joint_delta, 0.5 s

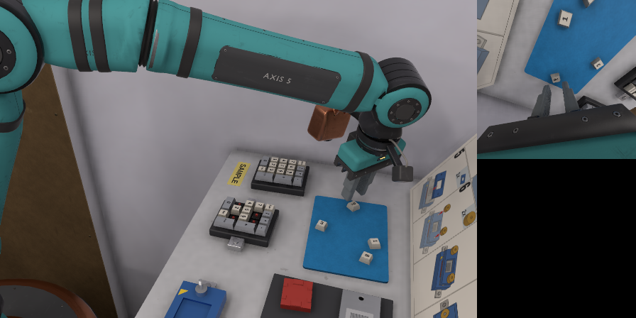R joints -9 20 88 11 78 -115, 810 161 43, -11 17 -98, -85 -52 0, 23. Camera 623 -497 566, -4 82 -57, 100 3 -1

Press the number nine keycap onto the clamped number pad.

R498503517501480498500
